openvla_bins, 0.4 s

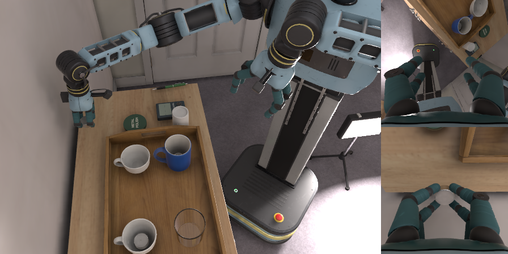R -333 -22 1010, -10 63 77, 15 78 -61, 15, tips 19 -15 130, 19 16 131, -19 16 131, -19 -16 131. L 149 -72 729, -20 48 86, -79 -60 14, 79, tips 19 47 131, 19 -49 131, -19 -49 131, -19 48 131. Camera 873, 0 -62 -78

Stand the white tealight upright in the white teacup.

140 93 78 91 136 112 1 128 128 128 128 128 128 128 128 128 128 128 128 113 159 124 159 96 151 137 128 123 128 128 133 128 128 133 128 128 123 128
